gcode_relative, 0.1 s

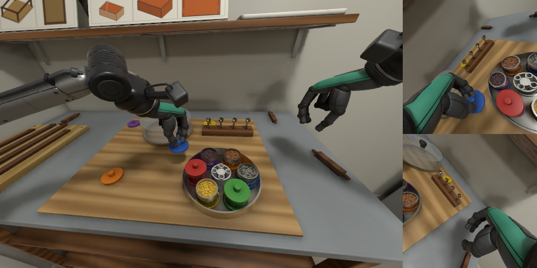R 573 -238 147, 1 0 -100, 94 34 1, 23, tips 15 27 124, 23 66 125, 6 66 125, -10 40 66, -22 39 60. L 537 114 100, 0 0 -100, -94 34 0, 7, tips 15 -37 124, 23 -60 125, 5 -59 125, -10 -42 56, -22 -42 51. Base. Camera 249 10 330, 81 10 -58, 10 -99 -4

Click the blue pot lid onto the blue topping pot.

T1 G91 G1 X0.0 Y0.0 Z0.0 A0.0 B0.0 C0.0 S23.4
T2 G91 G1 X-6.5 Y-22.3 Z1.9 A0.0 B0.2 C-0.2 S0.0
